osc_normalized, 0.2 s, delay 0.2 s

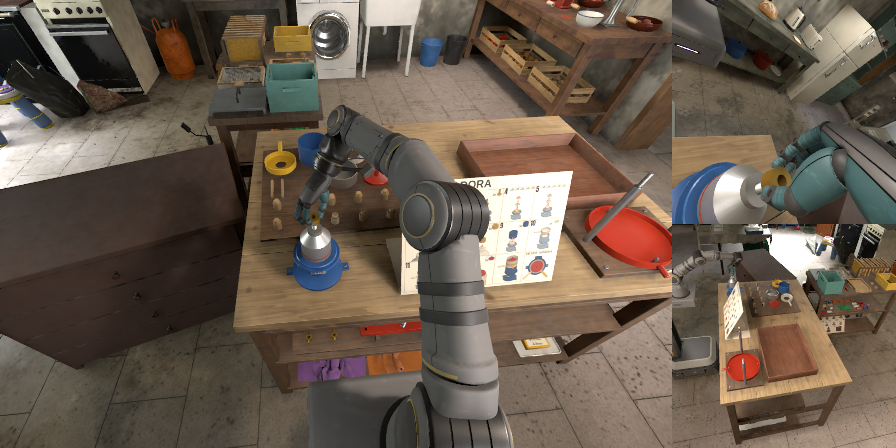R 496 152 219, 0 0 -100, -60 80 0, 19, tips 13 24 104, 18 54 105, 4 57 105. Base. Head -6 49. Camera 18 151 741, 66 -7 -75, -10 -99 0

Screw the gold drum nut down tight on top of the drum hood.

[-0.003, 0.000, -0.040, 0.000, 0.000, 0.000, 0.89, 0.000, 0.000, 0.000, 0.000, 0.000, 0.000, 0.000, 0.000, 0.000, 0.000, 0.000, 0.000, 0.000, 0.000]
